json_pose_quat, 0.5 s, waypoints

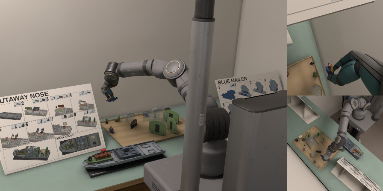R 688 107 165, 11 -39 -92, 97 26 0, 2, tips 12 29 104, 13 52 105, 6 37 56. Base. Camera -663 618 710, 84 -43 -34, -45 -89 2
{"arm": {"position": [0.688, 0.107, 0.165], "rotation": [0.165, 0.595, 0.777, -0.124], "gripper": 0.002, "thumb": [0.012, 0.029, 0.104], "index": [0.013, 0.052, 0.105], "middle": [0.006, 0.037, 0.056]}, "base": [0.000, 0.000, 0.000]}

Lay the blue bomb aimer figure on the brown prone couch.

{"arm": {"position": [0.556, 0.177, 0.177], "rotation": [0.157, 0.639, 0.741, -0.134], "gripper": 0.000, "thumb": [0.013, 0.037, 0.102], "index": [0.014, 0.044, 0.103], "middle": [0.006, 0.038, 0.054]}}
